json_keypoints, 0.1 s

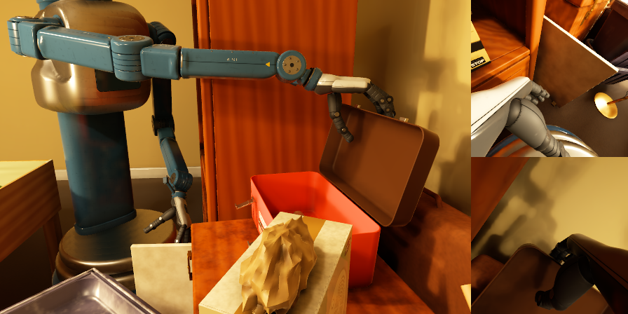R 1006 306 867, 37 22 -90, 64 64 42, 79, tips 21 16 177, 30 117 178, 6 117 178, -18 117 173, -39 121 155. L 316 27 354, -18 -73 -66, -89 -16 42, 136, tips 22 15 175, 30 -149 177, 6 -149 178, -18 -150 173, -40 -147 146. Camera 1435 -629 1071, -69 67 -28, 70 71 -3
{"right": {"points": [961.4, 279.7, 975.4, 974.2, 274.0, 846.2, 1037.7, 338.0, 887.9], "thumb": [21.3, 16.4, 176.9], "index": [29.7, 116.9, 177.9], "middle": [5.8, 117.2, 177.7], "ring": [-17.6, 117.5, 172.6], "little": [-39.1, 120.6, 155.3]}, "left": {"points": [338.0, 114.1, 433.5, 246.1, 14.7, 386.8, 386.0, 39.0, 321.4], "thumb": [21.5, 15.5, 175.3], "index": [29.9, -148.7, 176.9], "middle": [5.7, -149.2, 177.9], "ring": [-17.8, -150.0, 172.6], "little": [-39.9, -147.2, 145.7]}}

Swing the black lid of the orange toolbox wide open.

{"right": {"points": [960.8, 279.3, 975.5, 973.4, 273.6, 846.3, 1037.0, 337.7, 888.0], "thumb": [21.0, 16.6, 176.1], "index": [29.6, 117.1, 178.0], "middle": [5.8, 116.3, 177.9], "ring": [-17.6, 117.1, 172.6], "little": [-39.1, 120.3, 154.9]}, "left": {"points": [338.0, 114.0, 433.6, 246.1, 14.7, 386.8, 386.0, 39.0, 321.4]}}
